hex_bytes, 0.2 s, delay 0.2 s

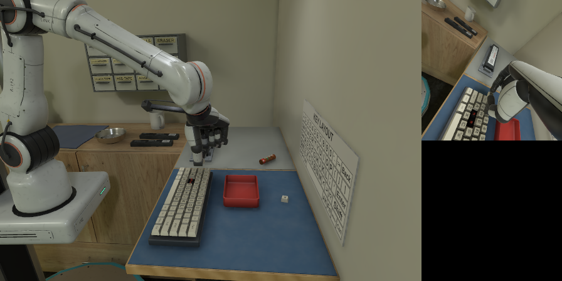R -37 355 721, 2 100 1, 21 -2 98, 1, tips 24 50 155, 26 81 157, 9 64 89, -15 61 79, -31 59 72. Base. Camera 412, -1 37 93, 100 4 0

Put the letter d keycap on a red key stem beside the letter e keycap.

8406FB85B8007FB7F1FFA800800800800800800800800800800800800800800800800800800
